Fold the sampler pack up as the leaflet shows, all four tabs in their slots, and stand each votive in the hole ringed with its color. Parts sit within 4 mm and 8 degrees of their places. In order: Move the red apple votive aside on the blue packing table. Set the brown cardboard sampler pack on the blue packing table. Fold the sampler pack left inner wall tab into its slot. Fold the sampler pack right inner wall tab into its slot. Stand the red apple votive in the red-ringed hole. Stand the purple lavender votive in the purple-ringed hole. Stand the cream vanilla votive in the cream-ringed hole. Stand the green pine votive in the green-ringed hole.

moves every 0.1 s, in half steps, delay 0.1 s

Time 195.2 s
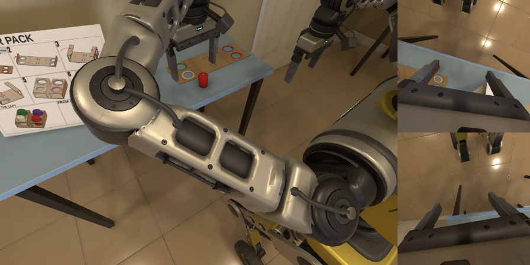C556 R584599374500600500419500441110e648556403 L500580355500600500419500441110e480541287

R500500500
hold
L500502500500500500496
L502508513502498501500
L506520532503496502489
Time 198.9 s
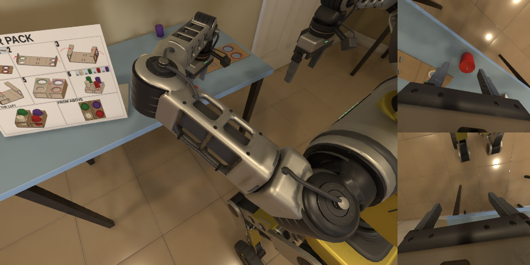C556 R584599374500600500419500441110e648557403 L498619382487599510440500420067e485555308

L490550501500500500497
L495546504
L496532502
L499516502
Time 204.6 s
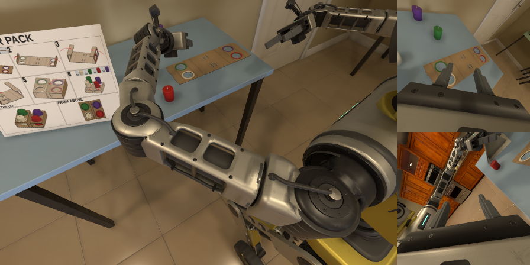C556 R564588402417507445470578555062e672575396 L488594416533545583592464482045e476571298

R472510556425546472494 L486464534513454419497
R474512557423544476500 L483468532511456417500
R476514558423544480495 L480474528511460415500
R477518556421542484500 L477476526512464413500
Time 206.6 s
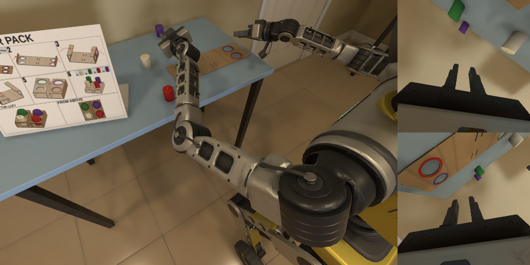C556 R543611456430539560430445454025e644609397 L469599435453520586428548450026e502607319

R486530538438560532500 L520562503509466414500e550502533
R484532537439560533500 L525564501508462415500e545494533
R484530533445560532500 L529562499506462419500
R487528529453558530500 L533560497501464426500
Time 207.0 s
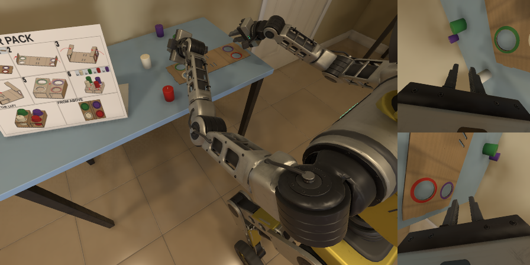C556 R540618464447554565440422516025e626613395 L474613435453545576485581443026e512607326

R488522523464548525500 L529548495499468441500
R491516518472538518500 L526536495499474457500
R494510513483524513500 L517522496498482473500
L506510499498492487500
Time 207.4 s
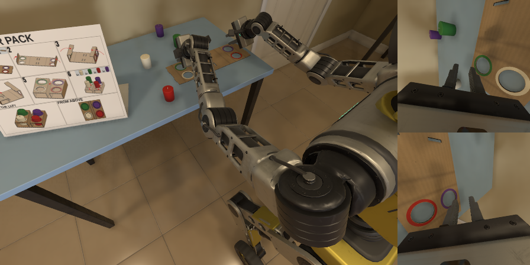C556 R537623469459564565464423553025e615612394 L480623435459563566530578445026e517604330

hold
L500498500
hold
L500500500
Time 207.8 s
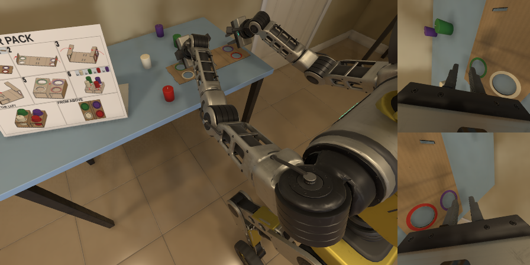C556 R537623469460564565466423555025e614612394 L480623434460565565534576445026e518603330

R499508502 L499508502
R497522505 L497520505
R497532505 L497528505
R499532502 L499530502
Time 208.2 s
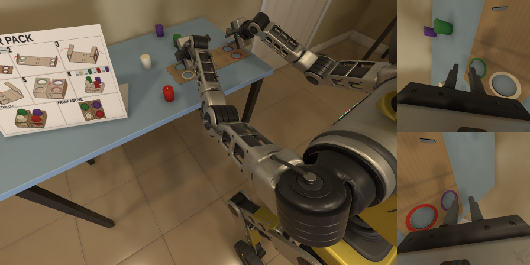C556 R537626470460564565466423555025e614613393 L480626435460565565534576445026e518603330

R504524493500502500500 L504526493
R508518486 L508518486
R509510485 L508510486
L505506492
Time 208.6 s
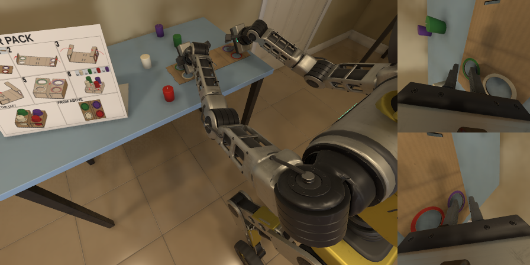C556 R538630469460564566467423554024e616616391 L481630433460564565533577445025e518608328

hold
hold
R514508478e522508499 L513508480
R526508458 L526508458
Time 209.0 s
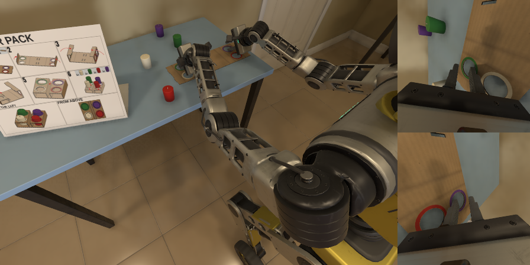C556 R538630468460563566467423554025e618616391 L481630433460564566533577446025e519610327

R536508442 L535508439
R540508435 L538508434
R542508432 L540508431e508560449
R543508430 L540508431e507554450
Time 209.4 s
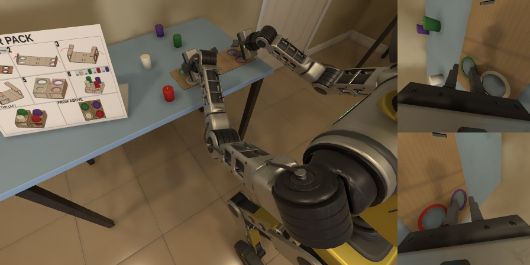C556 R546630455460563566467423554024e628623387 L489630420460564566533577446025e521624317

R542508429 L540508431e512548451
R543508430 L542508432
R542508432 L542508432
R539508433e545514481 L538510434
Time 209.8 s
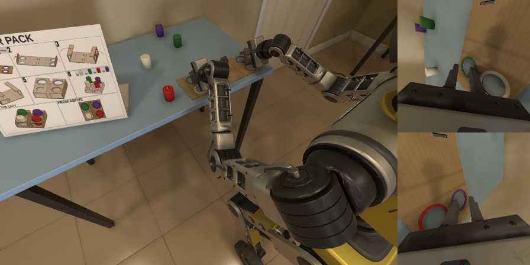C556 R555630441459563566468422554025e639629382 L497630406460563566533577446025e524633307

R529508450 L528510451
R517506473 L517506473
R505494492 L505496492
R502482501498500499500 L498482499500500500500
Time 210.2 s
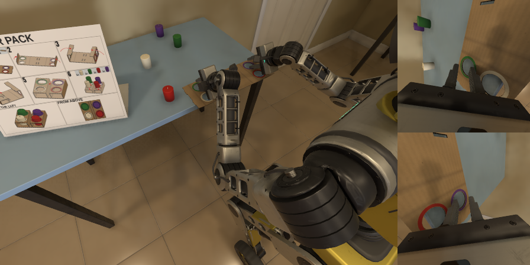C556 R560630432460564566467423554025e643630381 L502630397460564566533577446025e526636303

R513476498510500506500 L495476490510500506500
R529480487520500513500 L498480468520500513497e494524449
R547490473530500516500 L504490444529500518500
R558494460535500519497 L508494430535500519500
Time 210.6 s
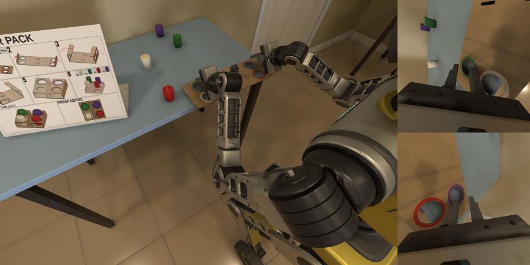C556 R564626431456555572472416547025e653631376 L502626393456554571528584453023e525641293

R564498450534500521500e611504420 L514498421534500521500
R563502447534500521500e605496410 L517502419534500521500
R560510448534500521500e590496389 L518510422534500521500
R555516449534500521500e564506359 L518518426535500519500
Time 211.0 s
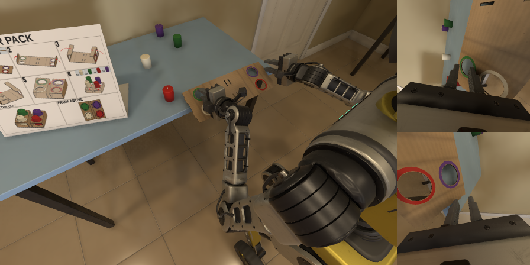C556 R577626420450528582486404524022e675631357 L505626376450528582514596477023e530647265

R542520458529500518500e526518349 L516520444530500516500
R528524470523502512500e493522364 L513522463522500514500
R516518486513502506500e484516415 L506514483
L503506495
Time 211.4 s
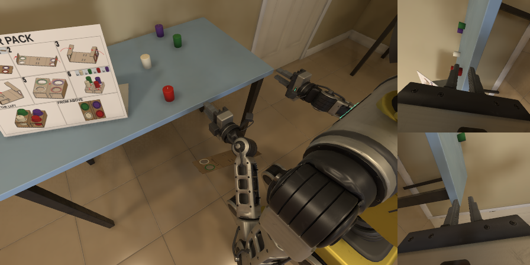C556 R585630412448506585497400505022e677634330 L508630365448506585503600495023e540646249

hold
L500502500500500500500
hold
hold
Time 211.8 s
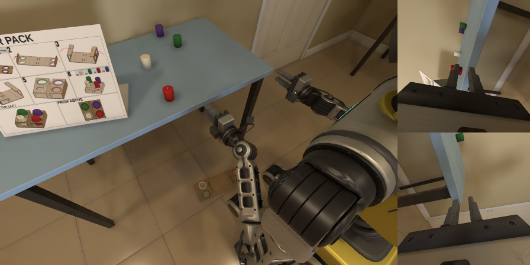C556 R586630412448505585497400504022e677634330 L509630365448505585503600496023e541646249

L499500502 E500502
E502519
E506548
E511579
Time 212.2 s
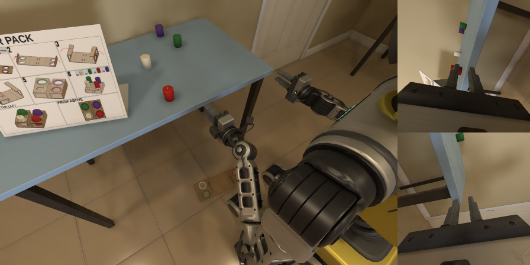C556 R586630412448505585497400504022e677634330 L508630365448505585503600496023e541646249

E513599
E513598
E510577
hold
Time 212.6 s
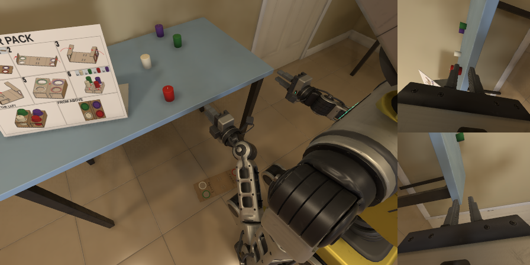C556 R586630412448505585497400504022e677634330 L508630365448505585503600496023e541646249

hold
hold
hold
hold
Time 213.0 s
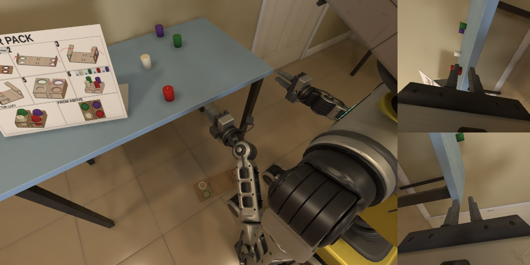C556 R586630412448505585497400504022e677634330 L508630365448505585503600496023e541646249

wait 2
R512518497490504500503e499500484 L492496497500500500503
R525536493478510499508e496500468 L485490494498500499506
R540556489467516498500e494498454 L474484491494502498500
R549570486461520496505e498494459 L468480489494502498505
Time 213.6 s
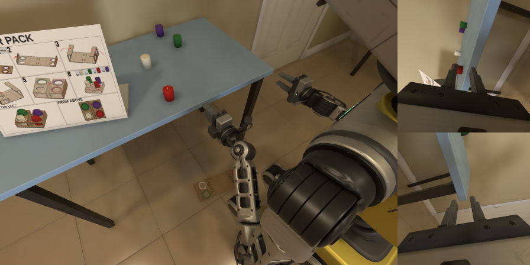C556 R591637411454518587498402519030e676634324 L505629364449507585504600494029e536645248

R553584484458522497500e498494459 L467478488495502496500
R556592484457522498504e493496463 L468480489494500495504
R554604483455522497500e495496472 L467480488492500497500
R554610483455522497503e501496488 L468480489494500498500
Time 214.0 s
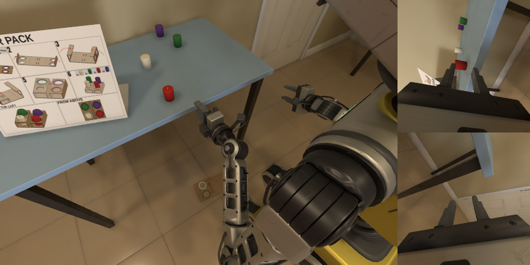C556 R602657408468546583501413549039e676633316 L498624362449513585506599489038e525643247

R556614481458522497500e495500489 L474484491497502498500
R554616480460520498503e484508481 L482488494
R551614477460520498500e484508491 L491494499498500499500
R549614476460520498503e493506507 L497498500498500499503
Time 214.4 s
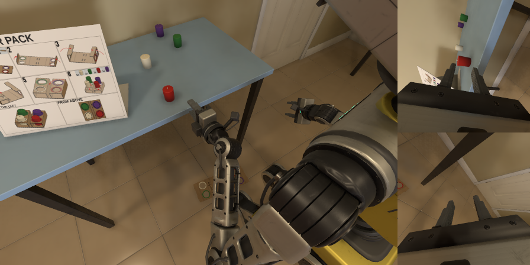C556 R614682403481570569509431572045e674634314 L494621360450515585508599487038e518641247

R552612473461520496500e498506516 L500500500
R552610469461518496503e499506519
R553608461462518497500e497506518
R552606456464518499500e497506515
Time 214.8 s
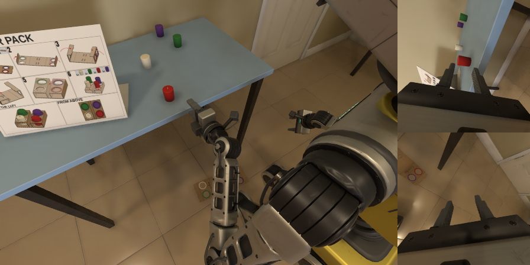C556 R625706397491587548519454587051e673635317 L494621360450515586508599487041e518640247

R550602447464518499500e497506515
R550598445464518499504e495506514
R549594439467516498500e493506513
R550592435468516497500e492508514
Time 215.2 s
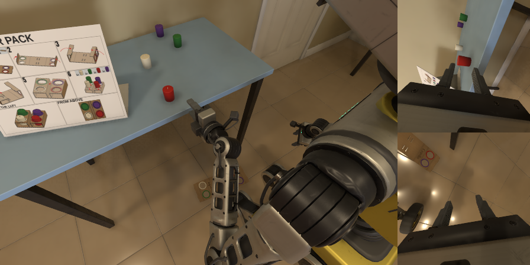C556 R636727385497597525531477592055e672636320 L494621360450515586508599487041e518640247

R549590432468514497500
R548586434470514498503
R537568448476512500500
R524548463483508500500
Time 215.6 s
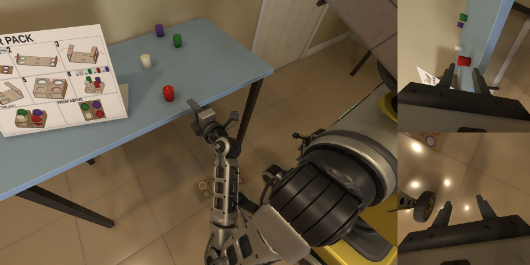C556 R645745372500600504540497592058e669639324 L494621360450515586508599487041e518641247

R513524482493504500500
R505508494497502500500
R501500498
hold
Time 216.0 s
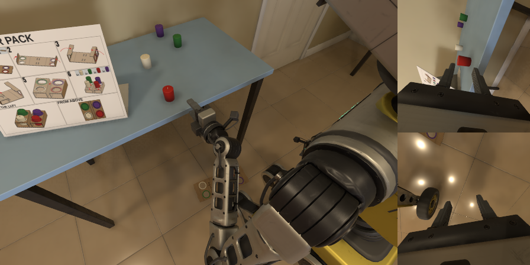C556 R647748369500600500542500591058e667640325 L494621360450515586508599487041e518641247

hold
B500500506
B500500518
B500500531
R499500502 L498500499 B500500542
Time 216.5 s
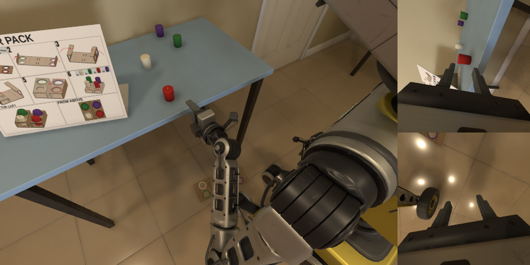C556 R644748371500600500539500592058e666640329 L492621357448515584508599487041e520641243

L500500497500498500500 B500500553
B500500562
B500500569
R497500500 L499500499 B500500574
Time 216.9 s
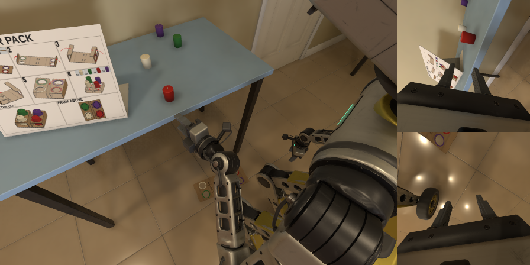C556 R630748378500600500523500597058e658640340 L482621339434515573510599489041e530641230

B500500577
B500500578
B500500576
B500500572
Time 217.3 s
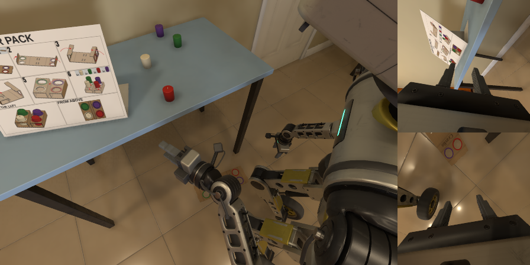C556 R609748383500600500500500600058e644640353 L474621311419515557513599492041e545641217

B500500566
B500500559
R502500499 B500500549
L499500503 B500500538
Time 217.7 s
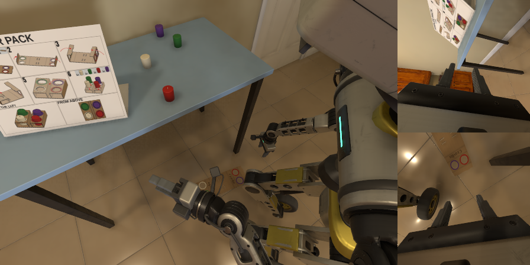C556 R591748384500600500481500598058e632640361 L472621288410515540514599494041e559641209

B500500526
R501500502 B500500514
R502500501 L501500502
hold
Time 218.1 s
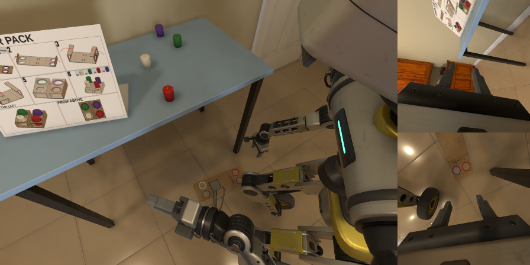C556 R585748383500600500475500597058e628640362 L472621279407515534514599495041e563641208

hold
hold
hold
R500506500 L500506500
R500516500e500516500 L500516500e500516500
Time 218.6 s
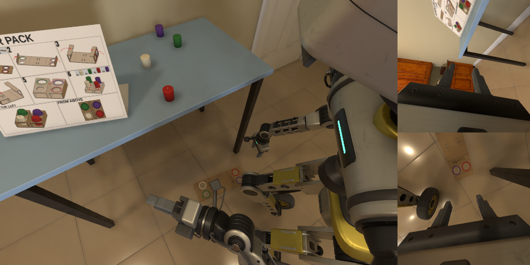C556 R585749384500600500475500597058e628640362 L472622280407515534514599495041e563641208

R499526498e502528499 L500526500e498528501
R500534500e504536499 L500534500e498538499
R501542502e498540501 L500542500e502540499
R500552500e492546500 L500552500e506544500
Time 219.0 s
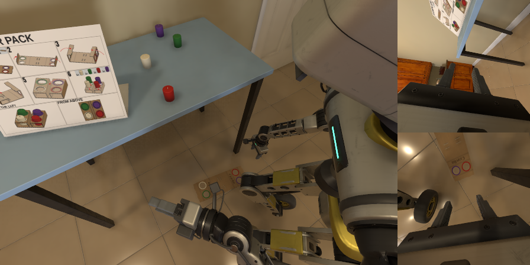C556 R585756383500600500475500597058e628647362 L472629280407515534514599495041e564648208

R499550498e494546500 L500550500e506544500
R499546498e498544499 L500546500e502542501
R500542500e498542501 L500542500e500542500
R500540500e502540499 L500540500e498542501
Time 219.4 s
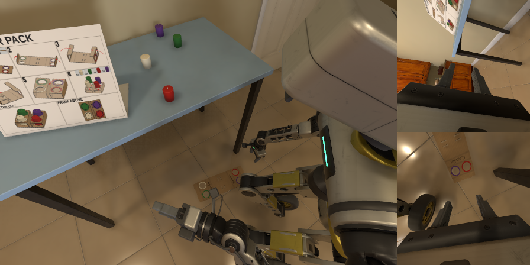C556 R585766383500600500475500597058e627657362 L472640280407515534514599495041e564657208

R500540500e502542499 L500540500e498542501
R500542500e500542500 L500542500e500542500
R500540500e500542500 L500542500e500542500
R500542500e500542500 L500542500e500542500
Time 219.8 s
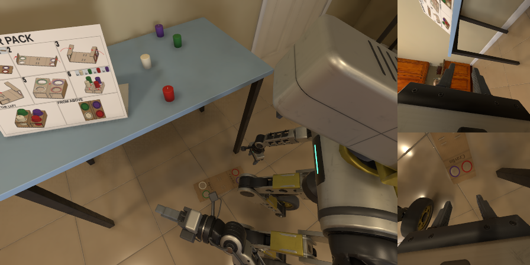C556 R585775383500600500475500597058e627666362 L472649280407515534514599495041e564666208

R500544500e498542501 L500542500e500542500
R500542500e500542500 L500542500e500542500
R498540501e500542500 L500542500e500542500
R500542500e500542500 L500542500e500542500
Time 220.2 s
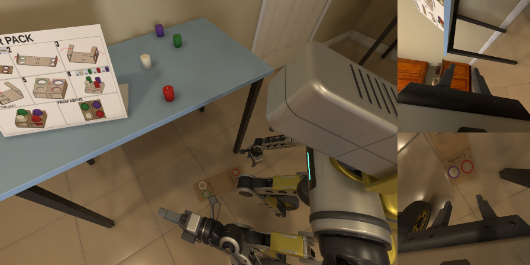C556 R585784383500600500475500597058e627675362 L472658280407515534514599495041e565676208

R500542500e500542500 L500542500e500542500
R500540500e500542500 L500540500e500542500
R500538500e502540499 L500538500e498540499
R500540500e500540500 L500540500e498540499
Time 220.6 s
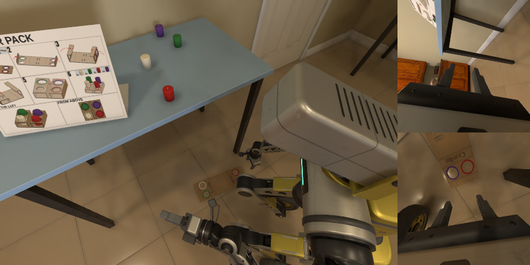C556 R585793383500600500475500597058e627683362 L472666280407515534514599495041e564684208

R500540500e502540501 L500540500e498540499
R500540500e501542502 L500542500e500542500
R500540500e502542499 L500540500e500542500
R500536500e504540499 L500536500e496542501
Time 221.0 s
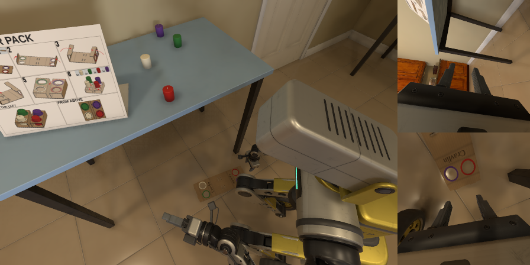C556 R585802383500600500475500597058e627692362 L472675280407515534514599495041e564693208

R500528500e510534499 L500526500e492538500
R502516501e507522502 L500516500e494524500
hold
R500502500
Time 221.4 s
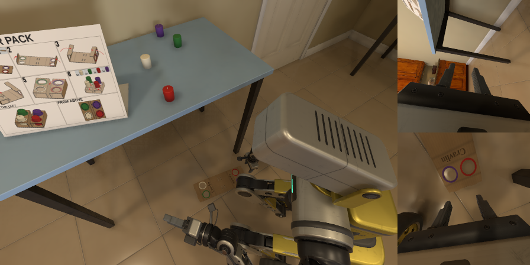C556 R585805383500600500475500597058e629697362 L472679280407515534514599495041e563699208

L500502500
hold
hold
R484514496500496500500
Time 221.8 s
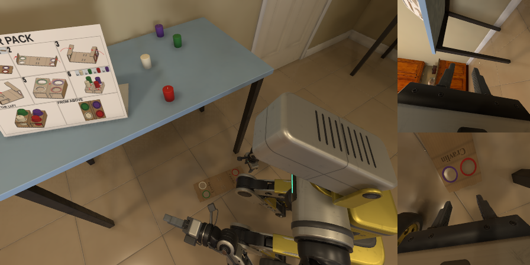C556 R585806383500600500475500597058e629697362 L472679280407515534514599495041e563698208

R471524491500492500500
R477520492e473510509
R493508498e491500521
R501500502500500500495e500494525
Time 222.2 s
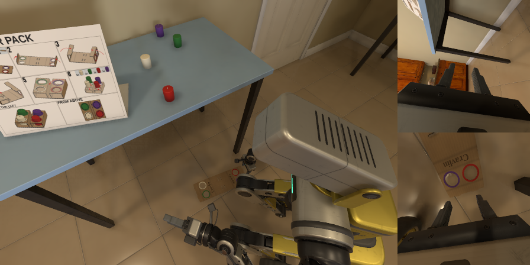C556 R581809382500600500471500596058e624699364 L472679280407515534514599495041e563699208

R482514494500496500500e477504516
R455538485500488500500e435520505
R453538486500488500500e431518506
R478518494e462504514
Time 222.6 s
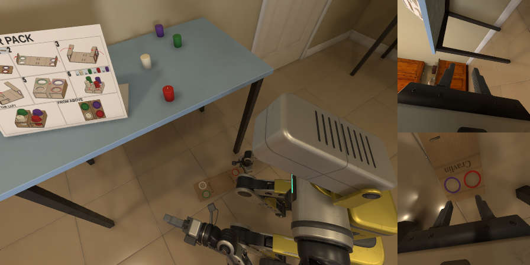C556 R574815380500600500466500594053e614701367 L472679280407515534514599495041e563699208

R498504501e491496521
R498502499500500500500e494498516
R484512496500496500500e477506500
R477518492500494500500e463510487
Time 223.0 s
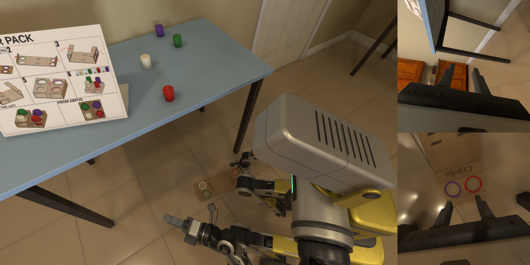C556 R573816380500600500464500593053e611701369 L472679280407515534514599495041e563699208

R484514494
R496504499
hold
hold
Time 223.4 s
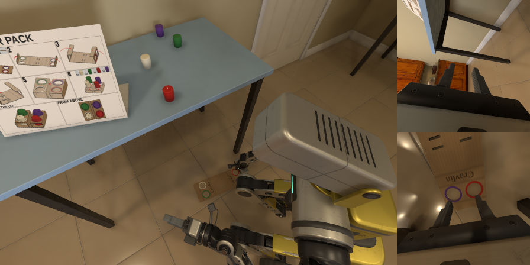C556 R571818379500600500463500593053e607702368 L472679280407515534514599495041e563699208

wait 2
R500504500 L500504500
R500510500e498510501 L500508500e500508500
R499512498e502512501 L500510500e498512499
L500506500
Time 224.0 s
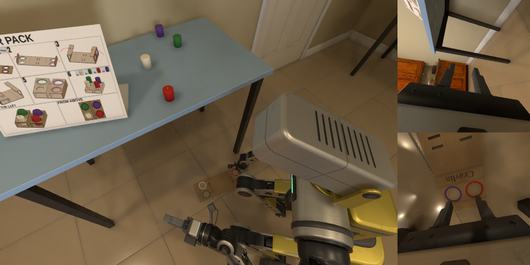C556 R571819379500600500463500593053e607703368 L472680280407515534514599495041e563700208

hold
hold
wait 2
R498500501
Re496496518
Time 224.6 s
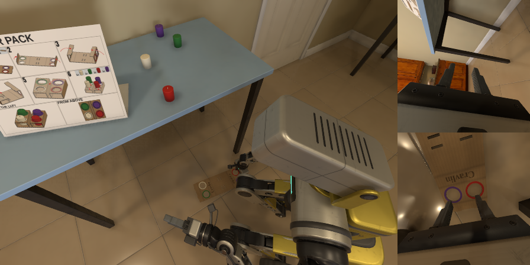C556 R571820379500600500463500593053e607704368 L472681280407515534514599495041e563700208

Re493492529
Re491490529
Re490490525
Re488492526
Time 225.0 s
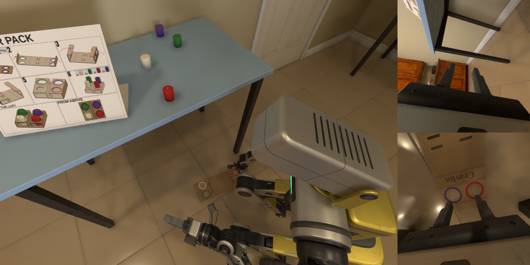C556 R570820379500600500463500593053e605702373 L472681280407515534514599495041e563700208

Re488492524
Re487492520
hold
R502500499
